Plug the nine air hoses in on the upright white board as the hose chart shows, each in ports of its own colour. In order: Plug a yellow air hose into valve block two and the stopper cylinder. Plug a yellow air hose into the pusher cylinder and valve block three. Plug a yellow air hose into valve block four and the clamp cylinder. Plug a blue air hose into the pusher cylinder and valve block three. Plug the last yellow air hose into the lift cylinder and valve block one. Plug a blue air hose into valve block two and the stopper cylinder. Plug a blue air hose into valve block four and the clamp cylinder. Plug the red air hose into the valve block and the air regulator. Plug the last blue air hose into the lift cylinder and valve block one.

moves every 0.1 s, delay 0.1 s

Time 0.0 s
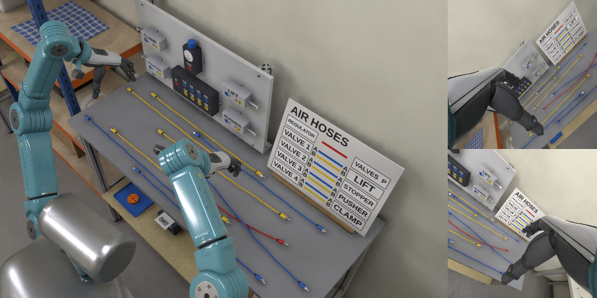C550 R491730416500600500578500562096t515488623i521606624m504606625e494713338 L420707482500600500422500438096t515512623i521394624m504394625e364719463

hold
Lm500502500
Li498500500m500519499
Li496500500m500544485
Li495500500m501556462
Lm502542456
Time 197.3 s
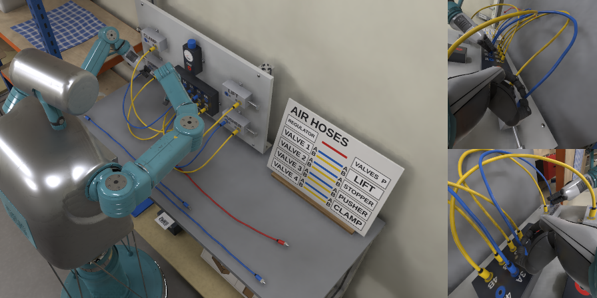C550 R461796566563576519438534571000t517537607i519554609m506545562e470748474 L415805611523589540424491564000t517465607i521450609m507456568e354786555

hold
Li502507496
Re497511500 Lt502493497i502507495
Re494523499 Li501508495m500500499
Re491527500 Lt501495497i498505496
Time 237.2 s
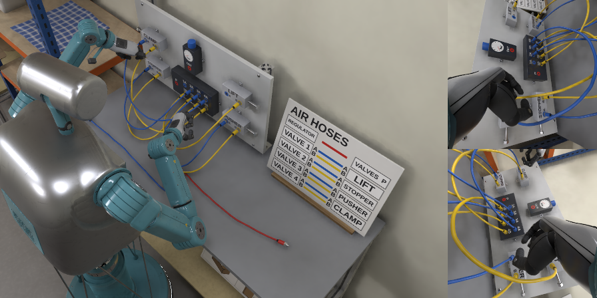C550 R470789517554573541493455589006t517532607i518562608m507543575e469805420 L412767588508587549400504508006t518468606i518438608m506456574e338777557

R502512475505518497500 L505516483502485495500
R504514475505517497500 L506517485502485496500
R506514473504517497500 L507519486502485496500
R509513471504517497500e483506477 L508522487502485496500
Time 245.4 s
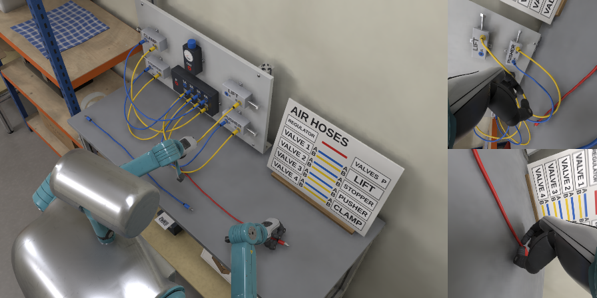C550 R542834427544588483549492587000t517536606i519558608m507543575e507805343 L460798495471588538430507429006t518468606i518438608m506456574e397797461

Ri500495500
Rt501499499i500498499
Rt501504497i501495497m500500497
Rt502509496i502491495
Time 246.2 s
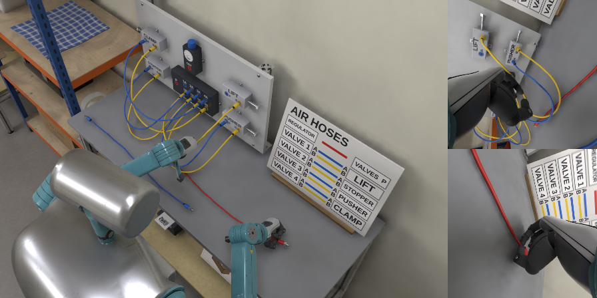C550 R542834427544588483549492587000t518537606i520554607m507544571e507805343 L460798495471588538430507429006t518468606i518438608m506456574e397797461

R500491500t501506497i501493497m500500497
R500487501t499504498i497496498m500500497
R500484500m500500497
R500485500m500500497
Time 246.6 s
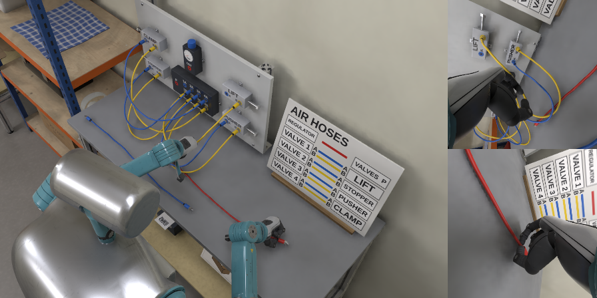C550 R542831427544588483549492587000t518536606i521553608m507544567e507805343 L460798495471588537430507429006t518468606i518438608m506456574e397797461

R500489500m500500497
R500493500t501505498m500501498
hold
hold
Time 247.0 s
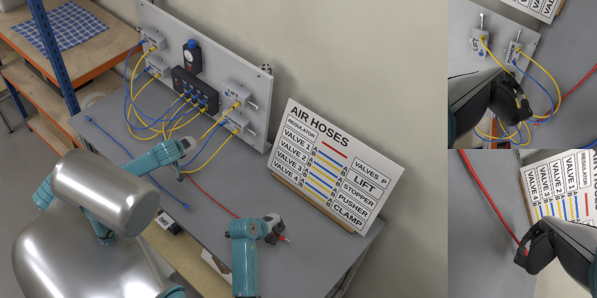C550 R542826427544588483549492587000t517536606i519554608m507544564e508804344 L461798495471588538430507429006t518468606i518438608m506456574e397797461

hold
R503497497499501499500 L501501497
R506492492498501498500 L503502494
R512485484497502497500 L508504490
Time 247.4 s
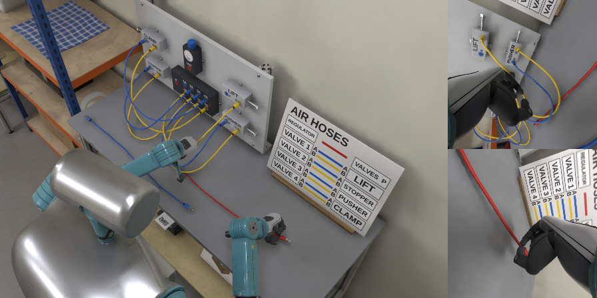C550 R543825426545588482550493587000t517536606i519554608m507545563e508804344 L461799495471588537430507429006t518468606i518438608m506456574e397797461

R516479478496504496500 L512506487
R521473472495505494500e517492490 L516508485
R523470468495505493500 L519510484
R525469466494506493500 L521510485
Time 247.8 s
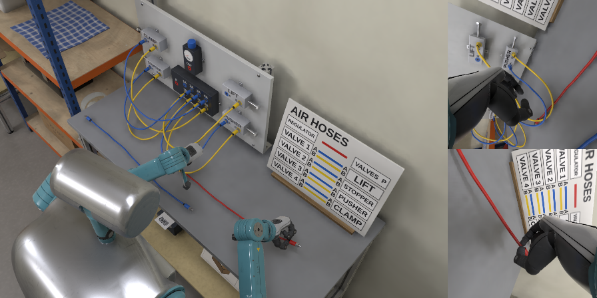C550 R551815416550583474554494584000t517536606i519554608m507545563e513802341 L466802489471588537430507429006t518468606i518438608m506456574e401799458

R525469467494506493500t501506497i501494497 L522511485
R525468467494506493500t501507497i501493496 L523512485500500500500
R525468466494506493500t501506497i501494497m500501499 L522512485
R525468466494506493500t501505498i501495498 L521512485
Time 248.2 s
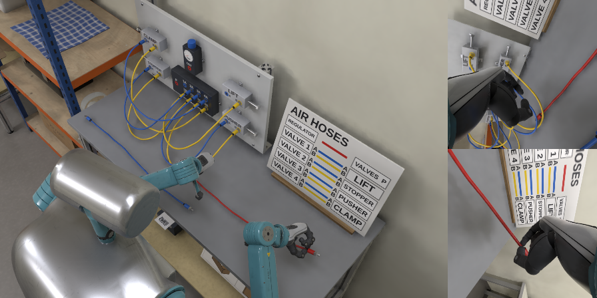C550 R562801401555575464560495580000t517536606i519553608m507545563e521798335 L476806483471588537430507429006t518468606i518438608m506456574e408800454

R524469467494505493500 L520512485500500500500
R523471469494505493500 L517514485
R521474472495505493500i501495497 L512517484
R517478477496504495500 L506519484
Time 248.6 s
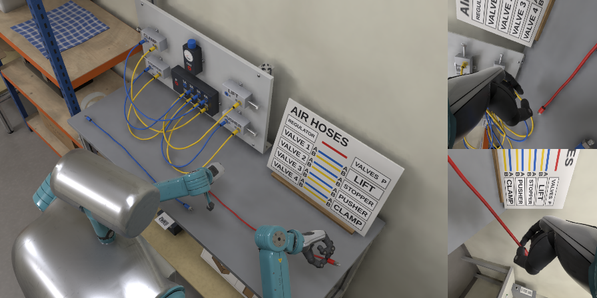C550 R572788387559566453565495576000t517536606i519553608m507546562e527792329 L484812476471588538430507429006t518468606i518438608m506456574e415800449

R513483482497503496500e510488490 L502518486
R509488488498503497500 L500514490
R506493493498502498500 L499509493
R503497497 L499505496
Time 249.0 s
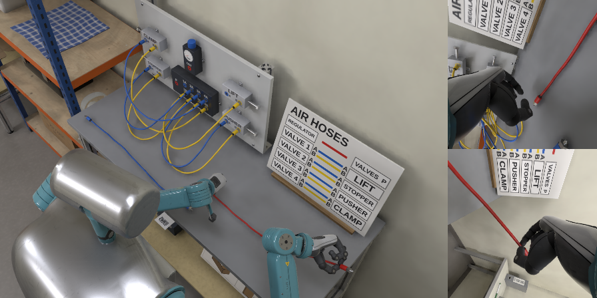C550 R577781380561560448568494573000t517536606i519553608m507546562e531787325 L485819471471588538430507429006t518468606i518438608m506456574e414803444

hold
hold
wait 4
R500500501
hold
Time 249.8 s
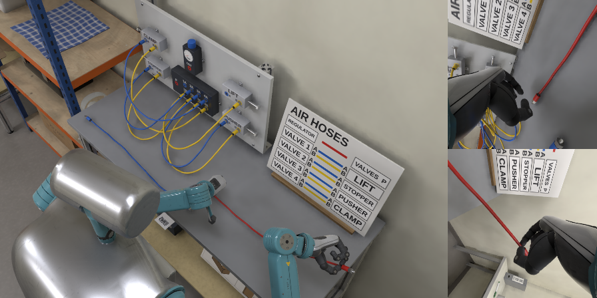C550 R577781379561560448568494573000t517536606i519553608m507546562e532787325 L484819470471588538430507429006t518468606i518438608m506456574e414804444

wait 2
L501503503
L503507505500501500500e499498504
L505513508
L506517509500502500500
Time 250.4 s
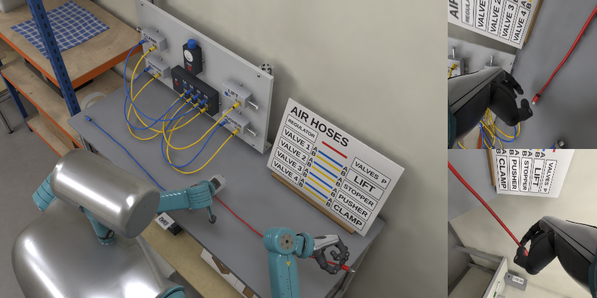C550 R577781380561560448568494573000t517536606i519553608m507546562e532787325 L485821471471588538430507429006t518468606i518438608m506456574e413803444

L505521507
L503521505
L501519502500501500500
L501516500
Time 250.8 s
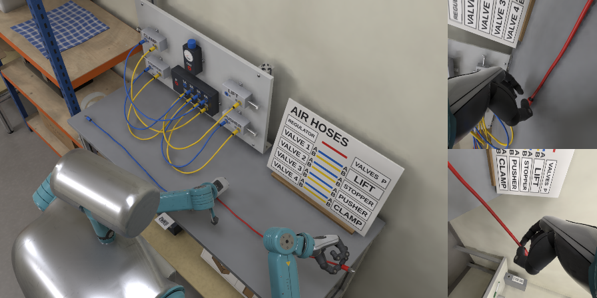C550 R577781380561560448568494573000t517536606i519553608m507546562e532787325 L487829475471588538428507431006t518468606i518438608m506456574e412804444

L500512500
L500507500
hold
Lt500500501
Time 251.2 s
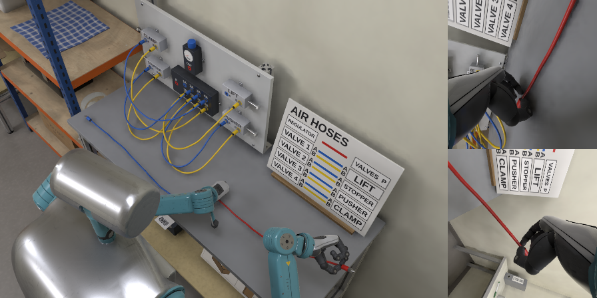C550 R577781380561560448568494573000t517536606i519553608m507546562e532787325 L487834475472588538428507431006t517468606i518438608m506456574e411804443

hold
Lt501500501
hold
Lt501496501i500505500
hold
R500500500
Lt501498500i501505500
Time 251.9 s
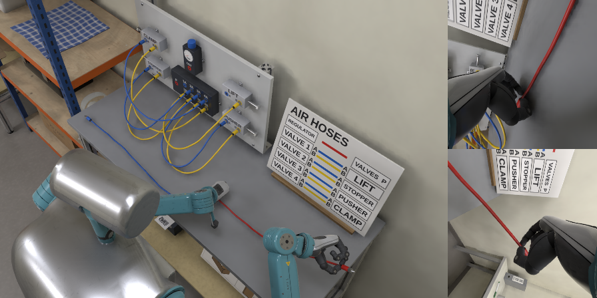C550 R577781380561560448568494573000t517536606i519553608m507546562e532787325 L487834475472588538428507431002t517465606i518441608m506456574e411804443

Li501505500
Lt501498500i501505500
Lt500502500i500501500
Lt500497498i500504498m500500499
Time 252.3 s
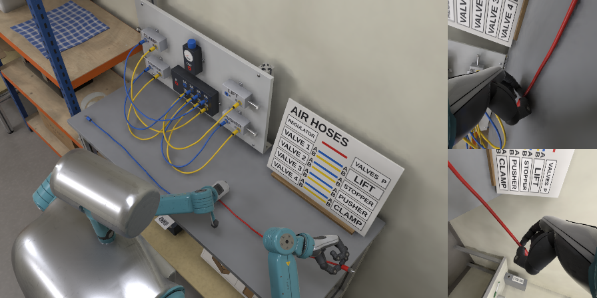C550 R577781379561560448568494573000t517536606i519553608m507546562e532787325 L488834475472588538428507431000t518464606i519445608m506456574e411804444

L499503500t501493496i501508495m500500497
Lt501490495i502510494
L499501499m500500497
L499499499i502509495m500500497
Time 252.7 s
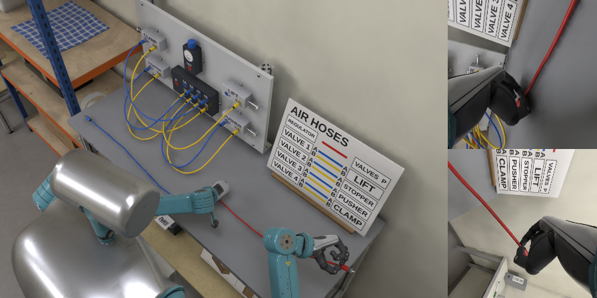C550 R577781379561560448568494573000t517536606i519553608m507546562e532787325 L488834475472588538428507431000t518463605i519446607m506456571e411804443

L499496500m500500497
L500491500t501493497i501507496m500500497
L500486500t500496498i499505498m500500497
L500484500t500497499i499504499m500500497
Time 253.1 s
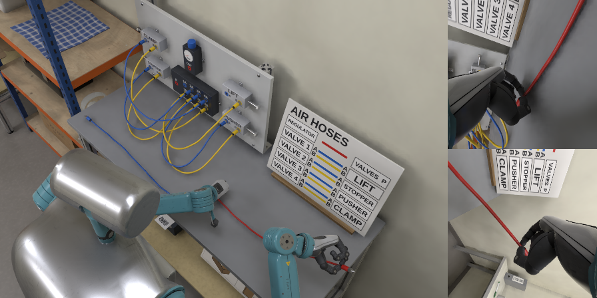C550 R577781380561560448568494573000t517536606i519553608m507546562e532787325 L487831475472588538428507431000t518463605i520446607m506456568e411804444

L500486500i500504498m500500497
L500489500m500500497
L500493500t501495498
hold
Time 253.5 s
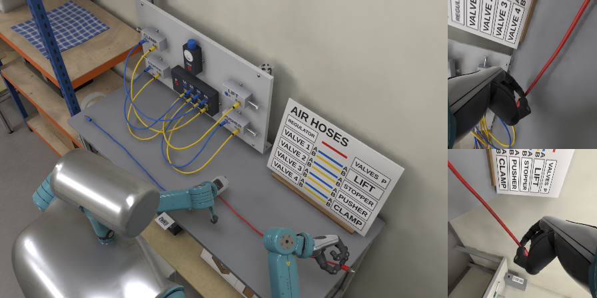C550 R577781380561560448568494573000t517536606i519553608m507546562e532787325 L487826475472588538428507431000t517463606i519446608m507456564e413803445

Li501505498m500499499
hold
hold
R497500503500498501500 L501495501500501500500
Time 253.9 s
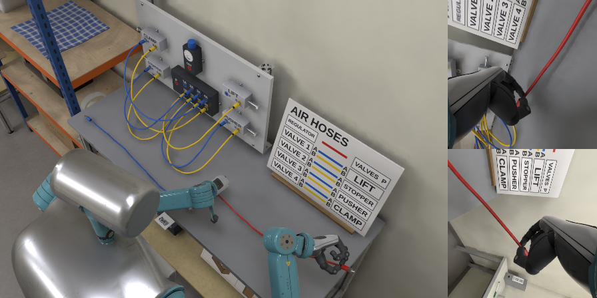C550 R577781380561560448568494573000t517536606i519553608m507546562e532787325 L487826475472588538428507431000t517463606i519447608m507455563e413803445

R494499507500496502500 L502490502500503500500
R490498512500492504500 L504483504501505500500
R485498517500489506500 L505477504501507501500e504492513
R481497521500487507500 L506470503501510502500
